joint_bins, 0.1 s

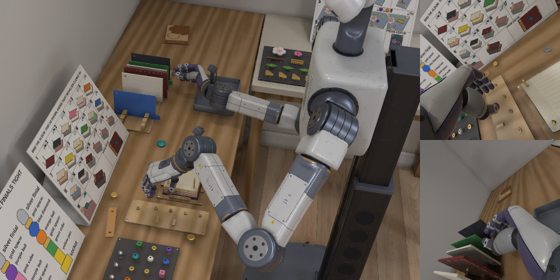R joints -1 0 7 97 -73 -37 158, 583 -393 94, 99 -10 -14, -10 -99 1, 8, tips 15 35 124, 21 59 125, 4 58 125, -12 59 121, -28 61 109. L joints 26 45 -41 122 24 -82 51, 498 201 96, 0 0 -100, -100 0 0, 31, tips 15 -24 125, 21 -70 126, 4 -70 126, -12 -70 122, -28 -72 110. Torso joints 735. Base. Camera 230 1342 1325, 9 -75 -66, -98 -17 6

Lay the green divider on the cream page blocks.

128 128 128 128 128 128 128 20 128 128 128 128 128 128 128 128 128 128 128 128 128 128 128 128 128 128 128 128 128 128 82 128 128 128 128 128 128 128 128 128 128 128 128 128 128 128 128 128 128 128
